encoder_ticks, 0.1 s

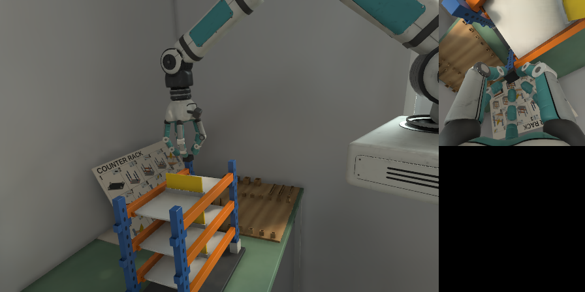R joints -21 39 85 0 57 -1, 625 214 1143, -3 -1 -100, 93 37 -3, 38, tips 0 -27 147, 26 -8 147, 16 22 147, -16 22 147, -26 -8 147. Torso joints 875. Base. Camera -13 699 1368, 69 -67 -26, -71 -71 -5
1814,2492,3016,2051,2702,2032,38,0,-27,147,26,-8,147,16,22,147,-16,22,147,-26,-8,147,875,0,0,2048

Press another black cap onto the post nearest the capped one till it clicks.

1840,2450,3055,2051,2707,2007,38,0,-27,147,26,-9,147,16,22,147,-16,22,146,-26,-8,147,874,0,0,2048
